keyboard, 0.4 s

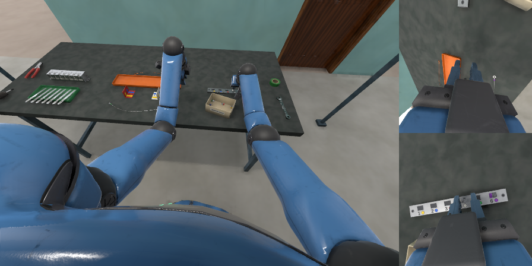R 223 569 693, 6 82 57, 99 0 -10, 26. L -84 482 643, 6 91 40, -17 40 -90, 26. Camera 616, 0 84 54, 100 0 0

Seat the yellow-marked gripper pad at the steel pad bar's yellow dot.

R> d59 r34 s53 k3 e4 j1 L> d81 f17 s27 k4 e4 x26
